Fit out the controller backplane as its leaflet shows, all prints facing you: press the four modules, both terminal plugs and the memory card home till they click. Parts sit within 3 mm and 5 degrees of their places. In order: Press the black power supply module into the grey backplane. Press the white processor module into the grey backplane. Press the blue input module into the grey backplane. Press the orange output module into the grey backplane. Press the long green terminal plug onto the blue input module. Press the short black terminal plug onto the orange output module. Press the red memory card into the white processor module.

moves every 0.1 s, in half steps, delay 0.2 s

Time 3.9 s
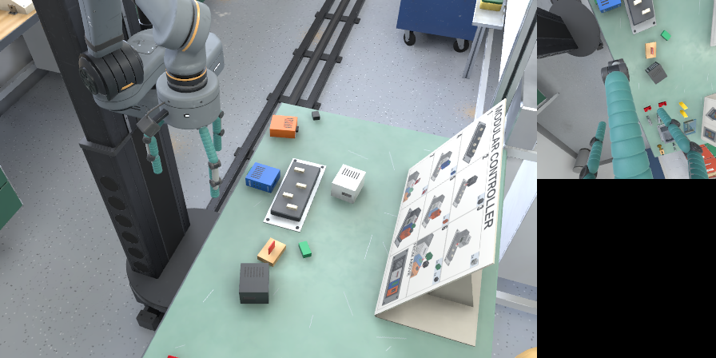C547 R463672411495600494600505503128e428584457

hold
B500500495
B500500484
B500500468
B500500453
B500500442
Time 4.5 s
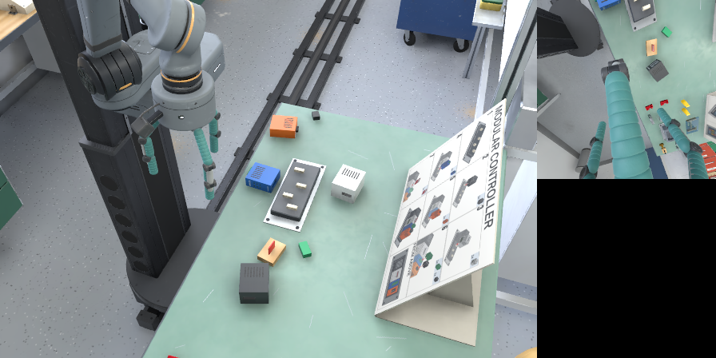C547 R460672410495600495600505500128e427584456

B500500435
B500500432
B500500434
B500500438
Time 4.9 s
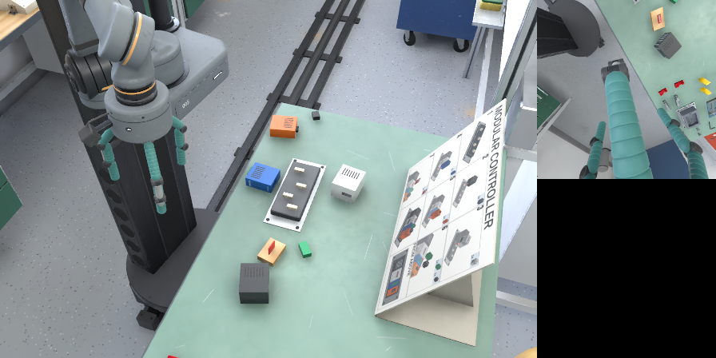C547 R441672404494600496598505482128e418584456

B500500448
B500500460
B500500475
hold
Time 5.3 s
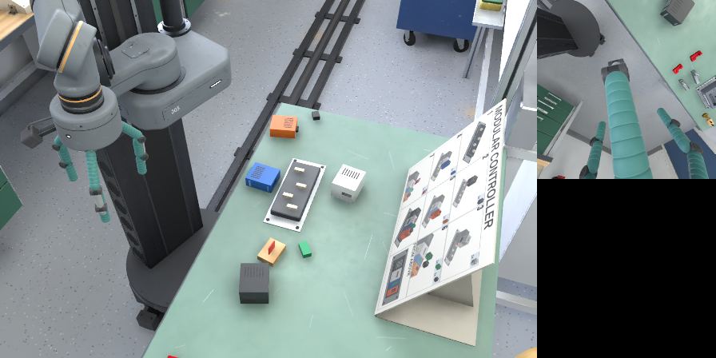C547 R422672401494600497593505465128e407584456

hold
R502500500 B500500500
R514498497493506497500
R529498495486514492460
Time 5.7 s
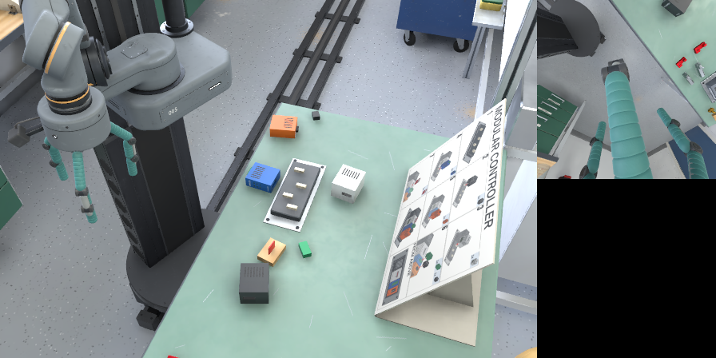C547 R419672401493600497592505462128e405584457

R550502493477522488460
R565510490472528483460
R575518488472534481463
R579524487472536479500
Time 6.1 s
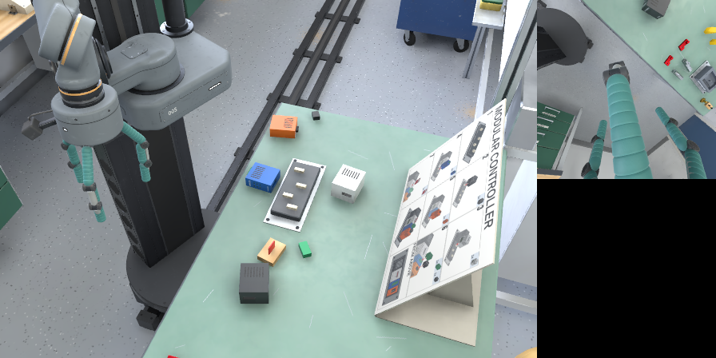C547 R427673399499599485587494450119e405583461

R577526488476532480500
R571526489482530481500
R571530489487530482500
R573534490490532481500
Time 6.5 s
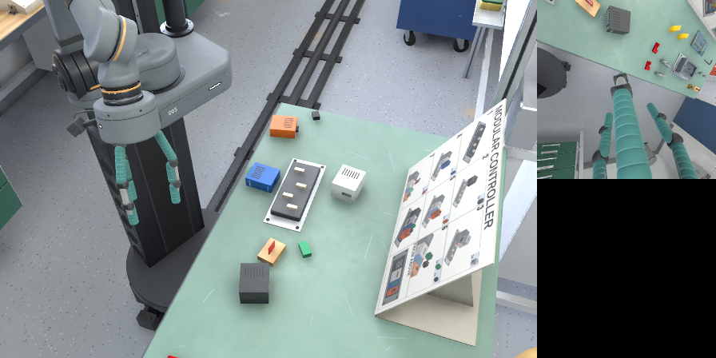C547 R443678397506594465569471434085e406582464

R577538490494534481500
R579542489497536482500
R581546489499536486500
R583552489504538487500e587532453
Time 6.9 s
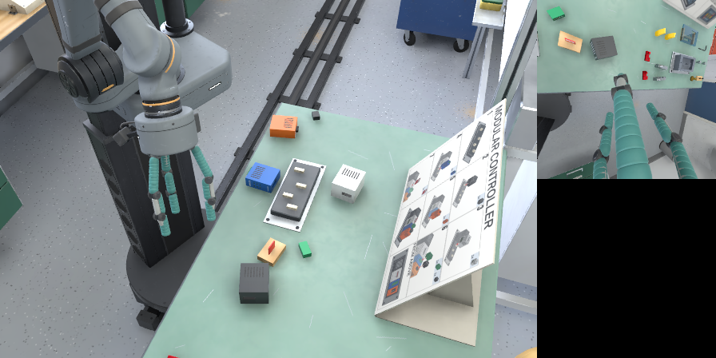C547 R459686394508590458545459421085e416583458

R583560489508538488500e589544453
R579566489510538490500
R569568489511534492500
R553564490509526496500
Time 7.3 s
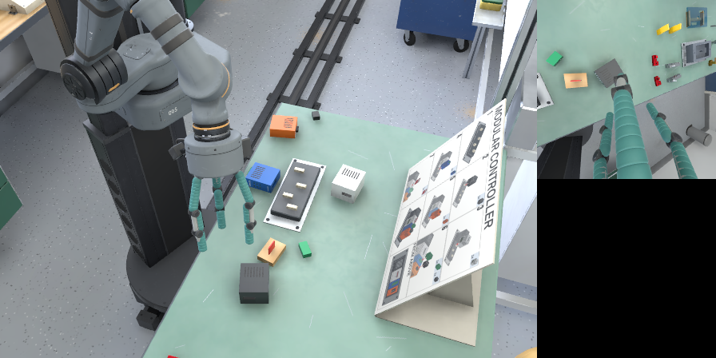C547 R477698392504592460517460410085e435590447

R533550492506516497500
R515534495502508498500
R504516497
R502504498500500500500
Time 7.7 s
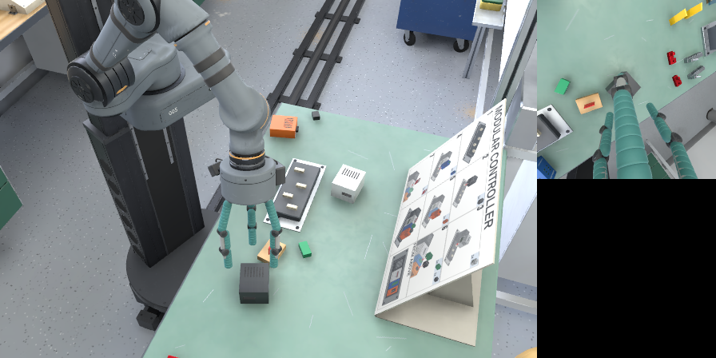C547 R488711390499594466499466406085e452599439

hold
R500500500
hold
hold
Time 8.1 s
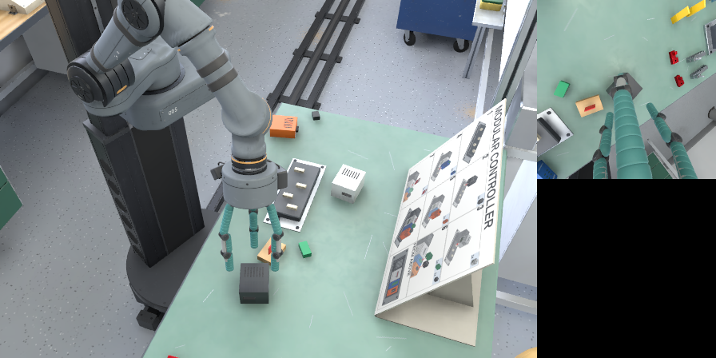C547 R488712390499594466499466406085e453601438

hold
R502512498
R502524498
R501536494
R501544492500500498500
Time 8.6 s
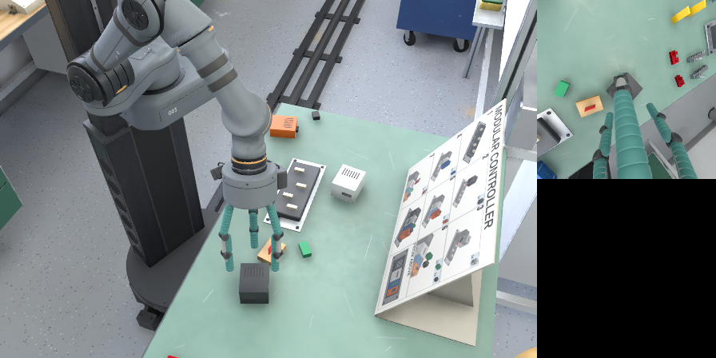C547 R488713390499594466499466406085e454602437

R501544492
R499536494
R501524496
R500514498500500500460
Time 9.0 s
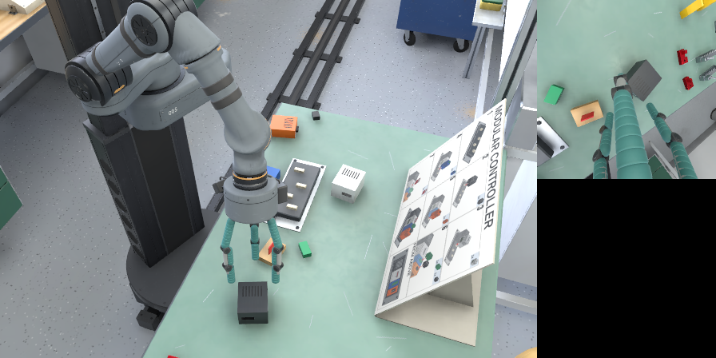C547 R488722388500594466499466406085e457607434

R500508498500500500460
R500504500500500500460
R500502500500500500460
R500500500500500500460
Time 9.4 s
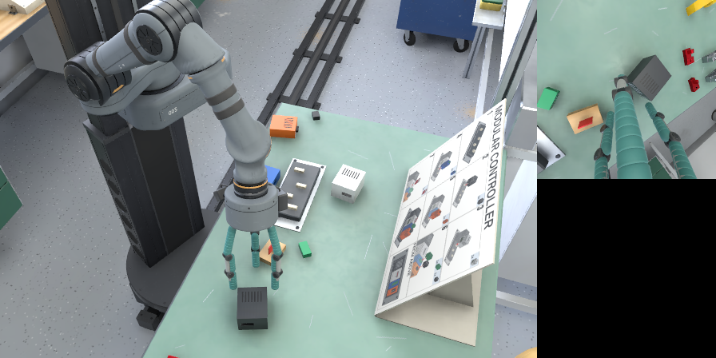C547 R488726388500594466499466406077e458610433

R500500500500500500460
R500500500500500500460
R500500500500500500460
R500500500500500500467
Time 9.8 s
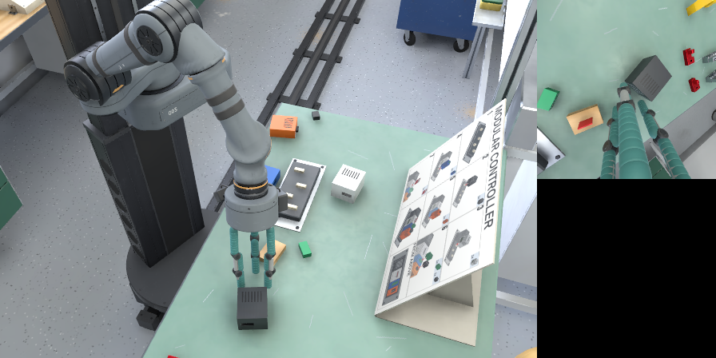C547 R488726388500594466499466406042e458610433

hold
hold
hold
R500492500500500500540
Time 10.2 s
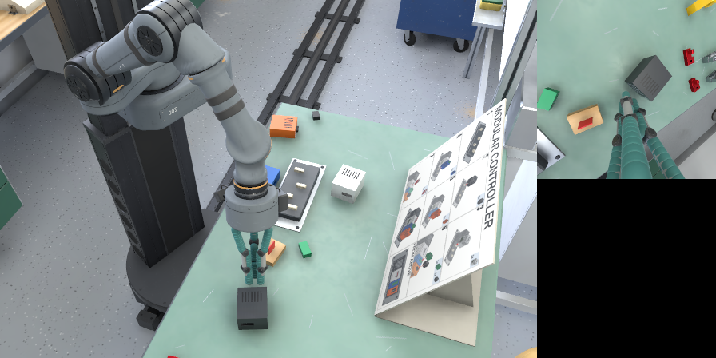C547 R488726388500594466499466406006e458610433

R500484498500500500540
R500474498500500500540
R499466496500500500540
R499464492500498500540
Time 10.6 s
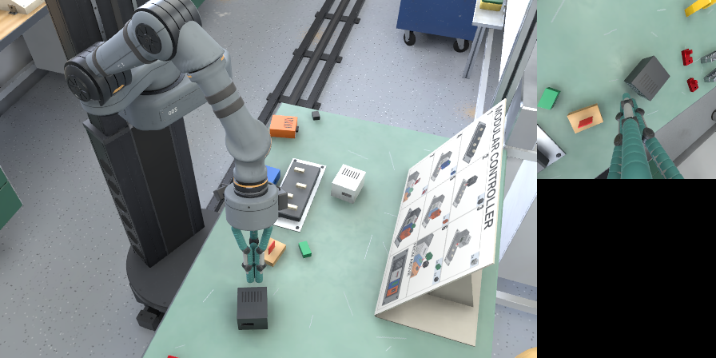C547 R488724387500594466499466406007e458609433

R497466486500496500540
R497470482500496500540
R497474482500496500540
R497480486500498502536
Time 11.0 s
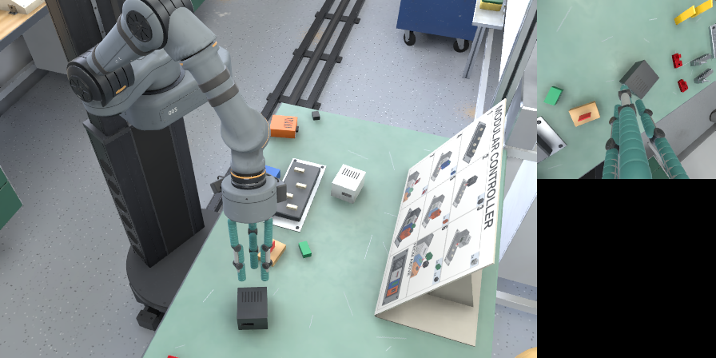C547 R488717386501594466500466406041e455604434

R499486492
R499494496
hold
hold
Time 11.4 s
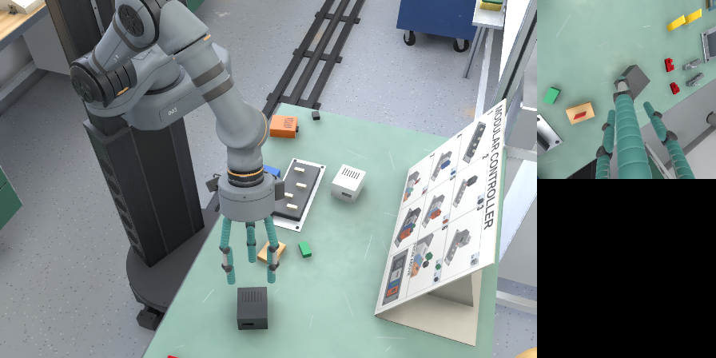C547 R487712383501594466502466406077e453601434

hold
hold
R502510498
R501522494
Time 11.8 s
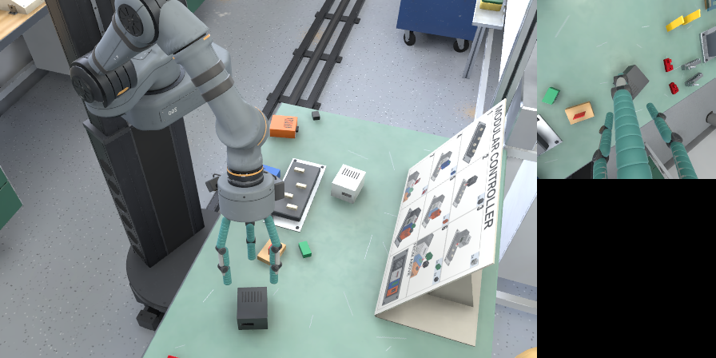C547 R487712382500594466502466406086e453601433

R500534490
R500542488500500498500
R500546490
R501542492
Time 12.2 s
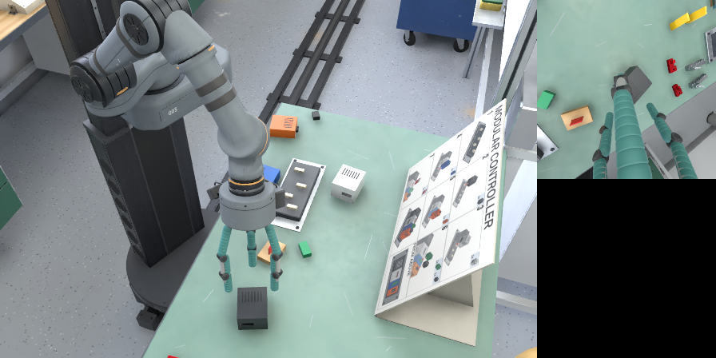C547 R487718381500594466502466406086e455604432

R501528496
R500514498500500500460
R500506500500500500460
R500504500500500500460
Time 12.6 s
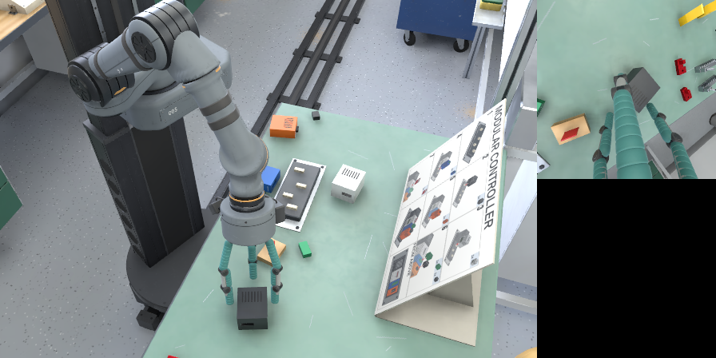C547 R487725379501594466501466406086e457610428

R500502500500500500460
R500500500500500500460
R500500500500500500460
R500500500500500500460
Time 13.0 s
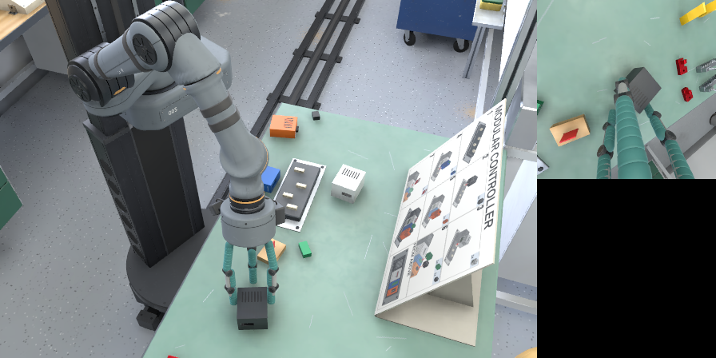C547 R487726379501594466501466406068e458611428

R500500500500500500460
hold
hold
hold
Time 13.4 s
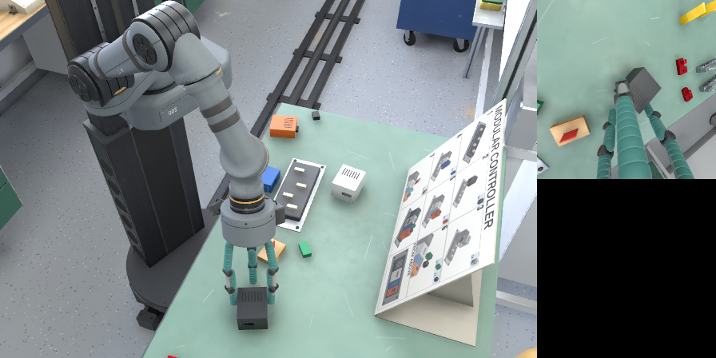C547 R487726379501594466501466406067e458611428

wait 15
R500494500
R500484502
R504462509502500498500
R506444521507502497500
R514434544517506493500
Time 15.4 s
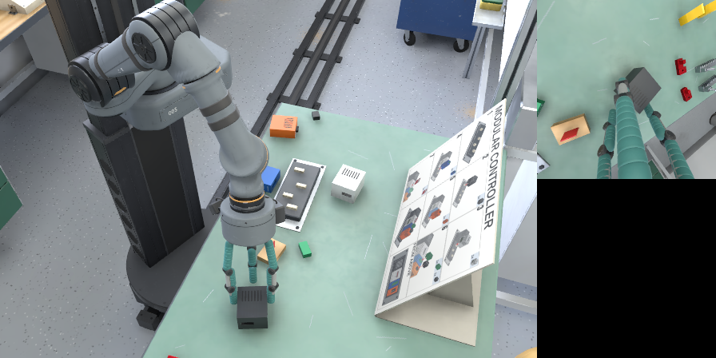C547 R487725379501594466501466406067e457610428

R523434569528508489500e474454523
R529442588540510486500e476468515
R535452599550510483500e480478504
R537462601556508482500e486494490
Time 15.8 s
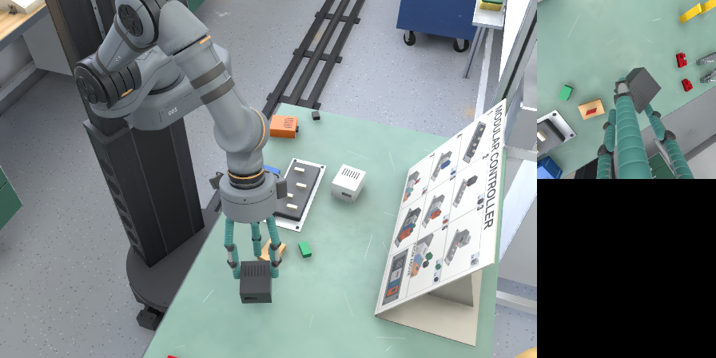C547 R490712389505597478496478403067e453600433

R537470601560508483500e494508479
R536474595560508485500e502520469
R533478588558506485500
R531482590561506487500
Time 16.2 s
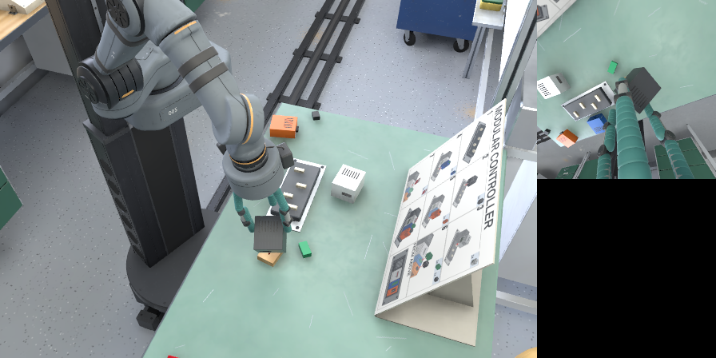C547 R497703410516597517489518402067e450598431

R532486594563506488500
R534490597563506490500
R535492599562506493500
R535502599560506495500
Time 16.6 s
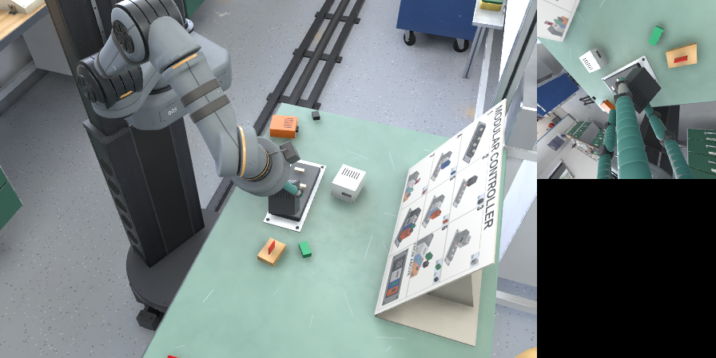C547 R504699430526578556489560421067e454605423

R534514595555504498500
R527526578541504501500
R519532558527502501500
R509528535514502501500
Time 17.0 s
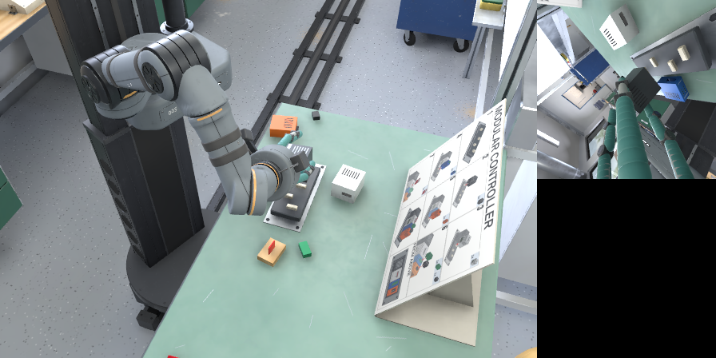C547 R512700452532546583489589455067e464619416

R503522518506500501500
hold
R500502500
hold
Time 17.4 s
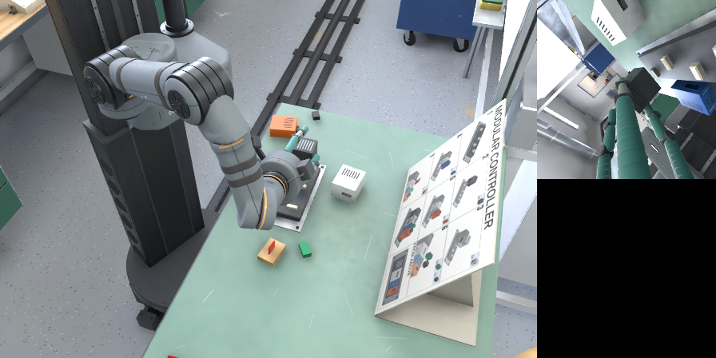C547 R515706460532534588488594468067e471629415

hold
hold
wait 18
R502512500502502500500
R504522499
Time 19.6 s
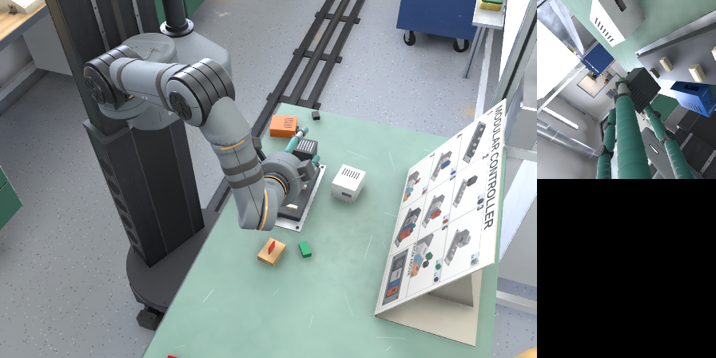C547 R515707460532535588488594467067e471629415

R504518499
R502510500
R498506500
R498506500500500498500
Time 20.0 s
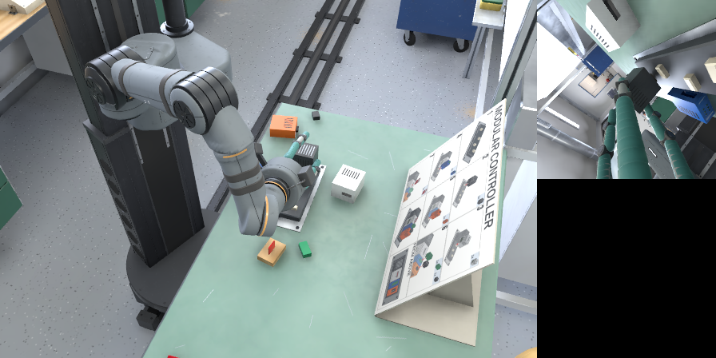C547 R516710460533534588488594468067e472633414

R500510500498500498500
R502512500
R502514500496500501500
R502518500
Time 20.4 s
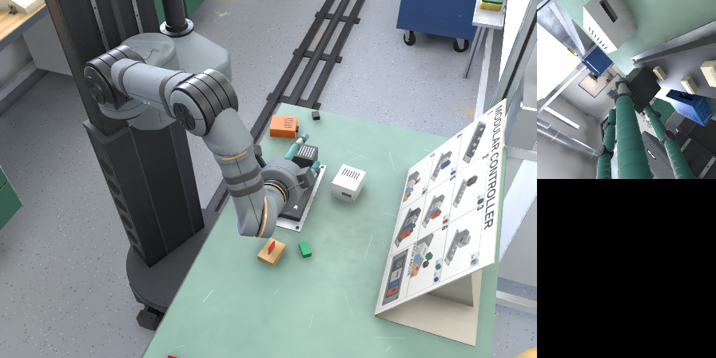C547 R515711460533534588489594468067e472634414

R500520500
R502520500
R500518500494498499500
R500516500
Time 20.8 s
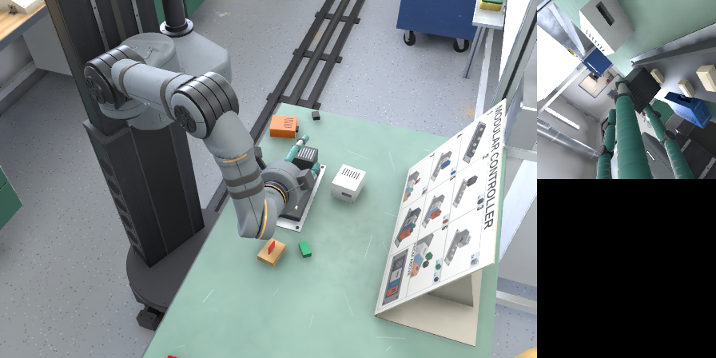C547 R515713460533534588488594468067e472635413

R500508500498498498500
R500500500500498498500
R500498500
hold
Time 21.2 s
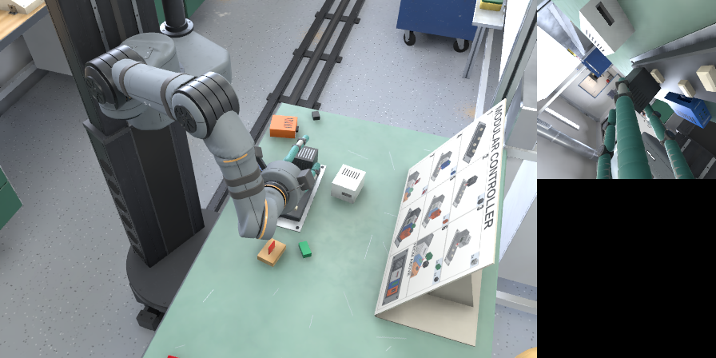C547 R515713460533534588488594468067e473635413

hold
hold
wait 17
R500498500502500498516
hold
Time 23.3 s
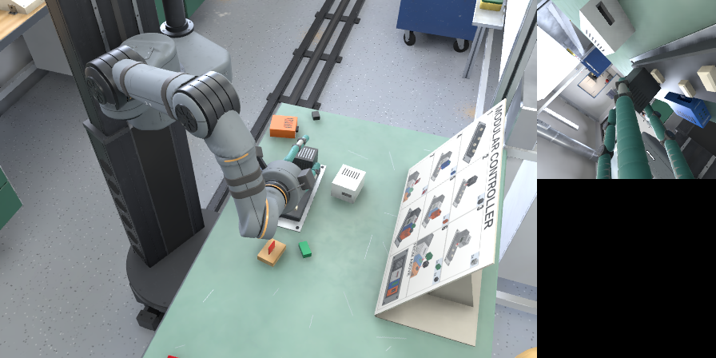C547 R515713460533534588488594468067e473634413

R500498500500500500500
hold
hold
R498502500
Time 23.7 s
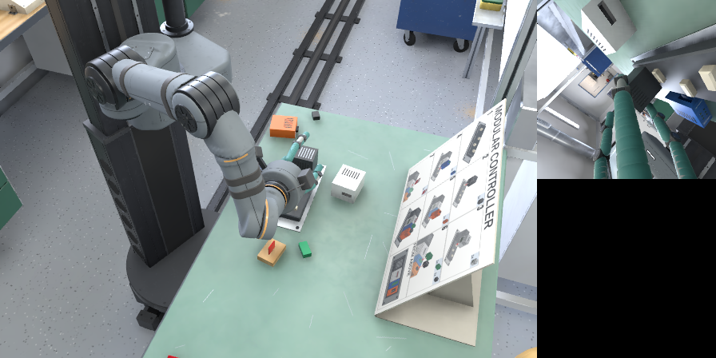C547 R516712460533534588489594468084e473635413

hold
hold
R498494490
R494484481
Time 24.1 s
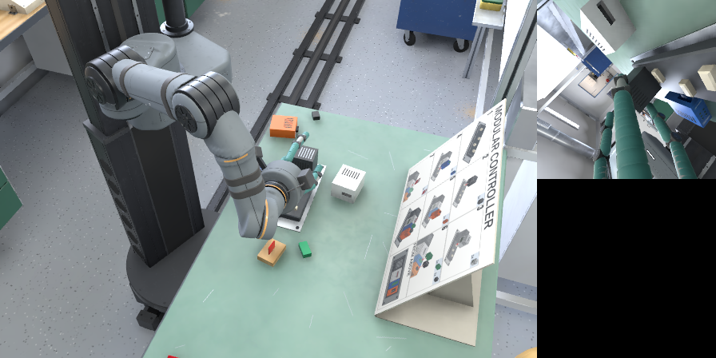C547 R515712460533534588489594468083e472635413

R491472471498500500500
R489462465496500501503
R501456471489500506500
R517456483480500512500
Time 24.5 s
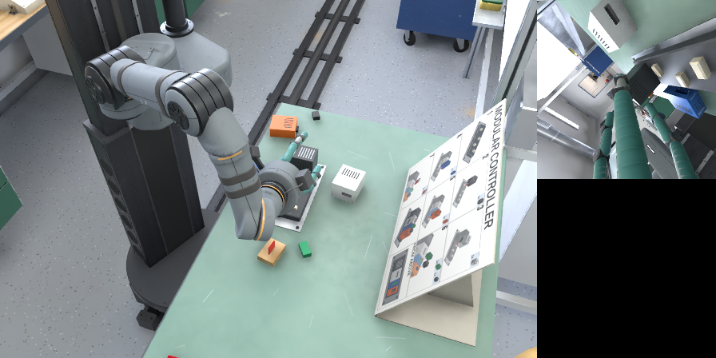C547 R514708456533535588488594467084e470632412

R535464500465500519500
R545476512453500523500e511412579
R550488517446502526500e513420593
R548496516444504527500
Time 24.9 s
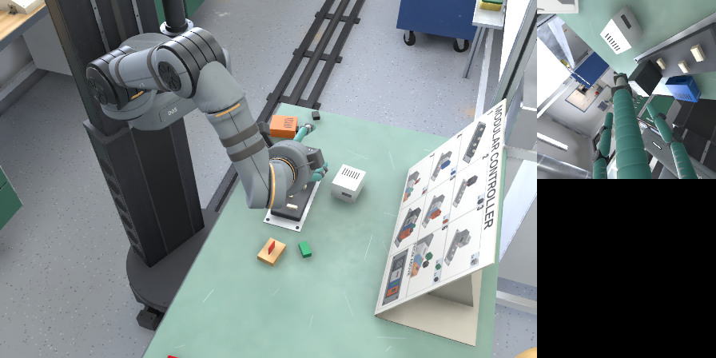C547 R519699453528555578478583449086e468617419

R545504514444504525500
R543508512446504524500
R541510513447504522500
R543514512445504522500
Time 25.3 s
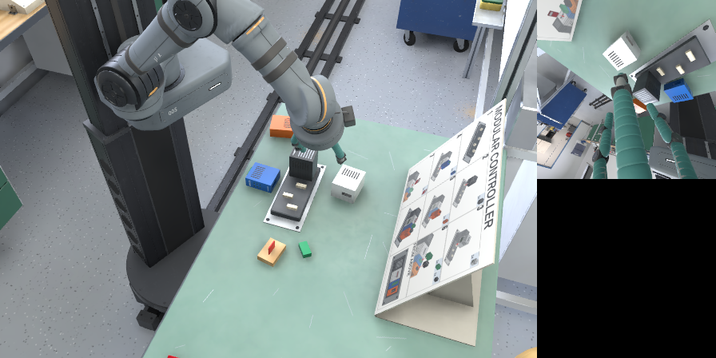C547 R529699456515586548463550421086e473602438

R545524514443504523500
R552534515443504523500
R550546515449506520500
R541554513456506514500
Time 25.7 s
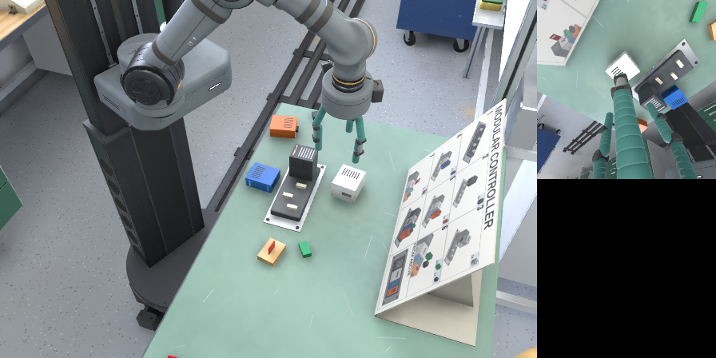C547 R539702459500600509456508411086e486599455

R523548506471502509500
R508534501487500505500
R499518496494500501500
R500506498
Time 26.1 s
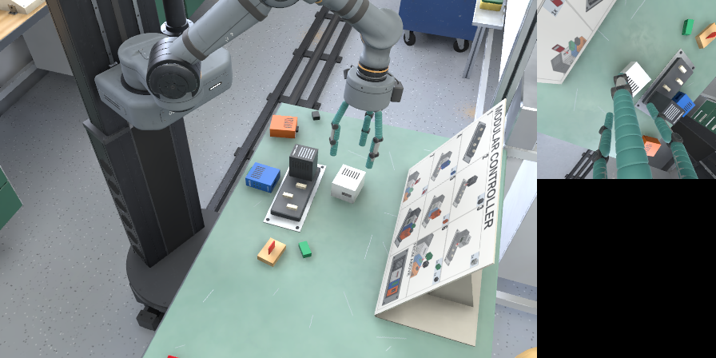C547 R547712461490598483454480413086e504607470

hold
hold
hold
hold
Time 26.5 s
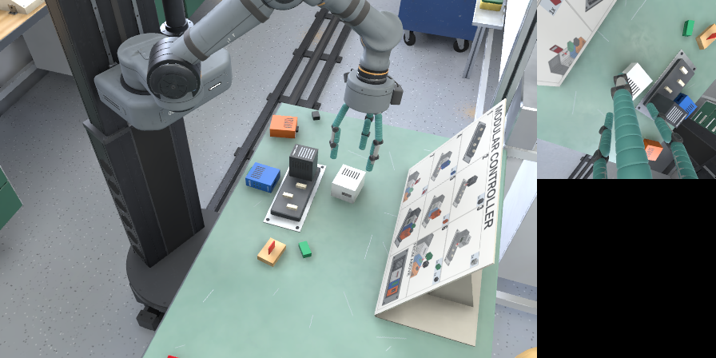C547 R547714461490598482454479414086e505609471

hold
R501514496
R502532491
R502546491
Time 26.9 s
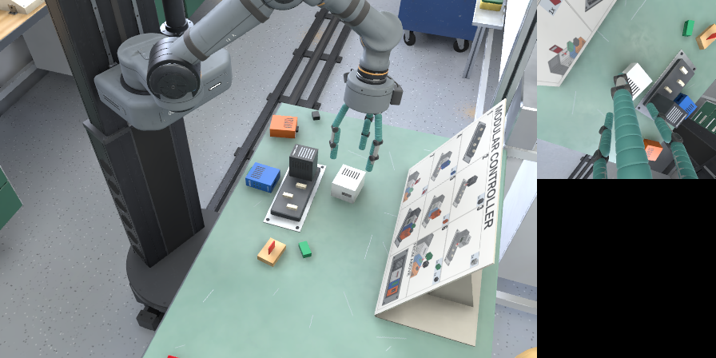C547 R547714461490598482454479414086e505609471

R501550494
R499540496
R498524498500500498460
R500510500500500498460
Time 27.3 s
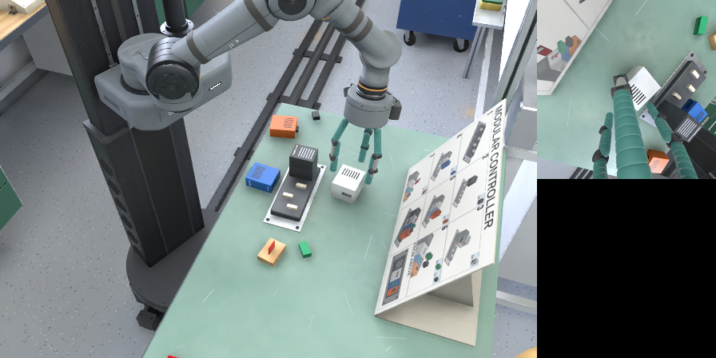C547 R547724459490598481454479414086e509614470

R500504500500500500460
R500502500502500500460
R500500500502500500460
R500500500500500500460
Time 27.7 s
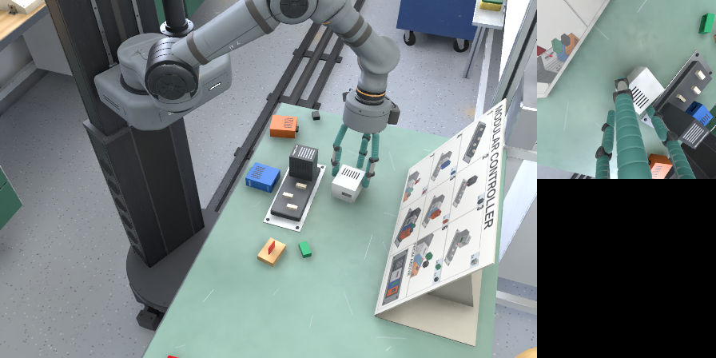C547 R547726459490598481454479414070e510616470

R500500500500500500460
R500500500500500500460
hold
hold
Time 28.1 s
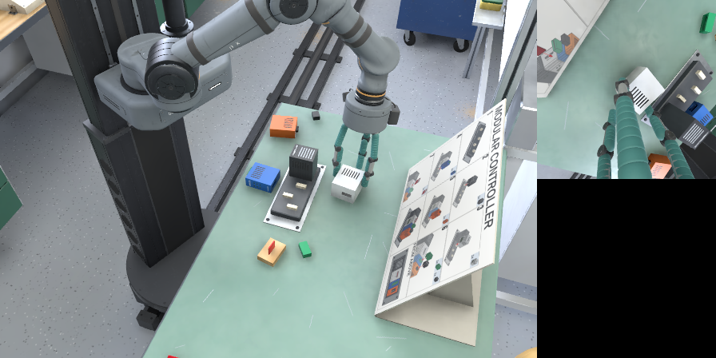C547 R547726459491598482454480414068e509616470

hold
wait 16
R500494500
R500484500
R498460498502500500500
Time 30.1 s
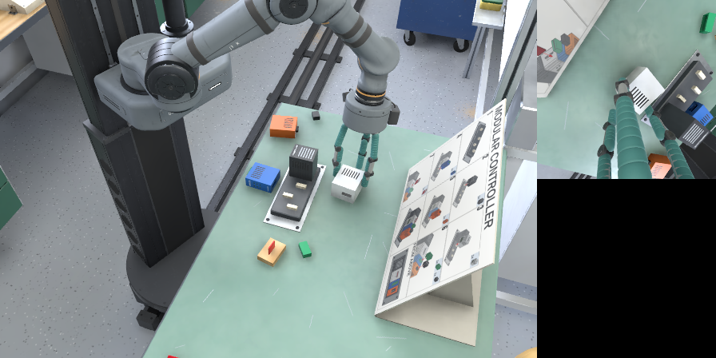C547 R547726459490598482454480414067e509616470

R491438496506498499500
R478422492515498495500
R467414488527498491500
R456420484542496486500
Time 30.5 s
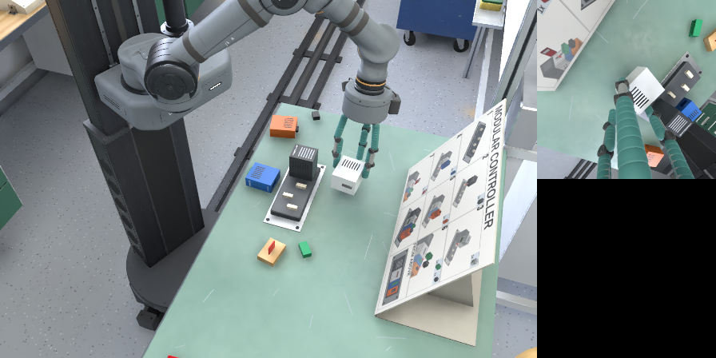C547 R546716459492599485454483413067e505610469

R450432483552496484500
R452448482558496481500
R454462484561496476500
R459474485560496475500e436524410
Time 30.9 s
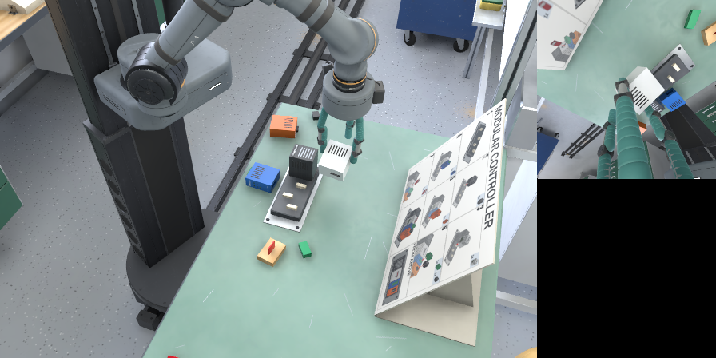C547 R536700455504598517457517411067e486598456

R461480485560496475500e453540409
R461484485560498475500e467546411
R461490485560498475500
R459498485558498475500
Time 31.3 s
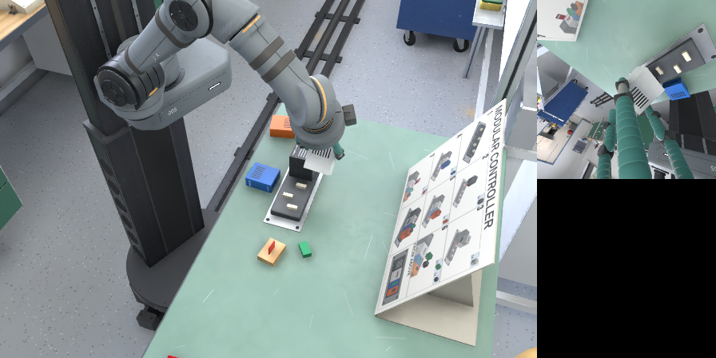C547 R527694452520579558467561428067e472601437

R456508482556500475500
R456524484551500476500
R461538489541500478500
R471550495528500485500
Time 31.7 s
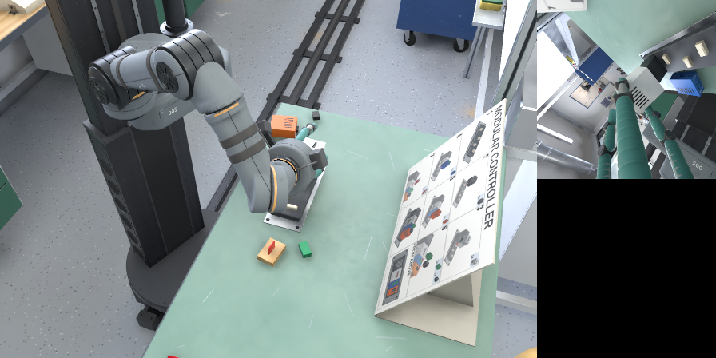C547 R517695449531542585483591461067e468617417

R480554502517500491500
R489542504507500497500
R496526503502500500500
R500512502
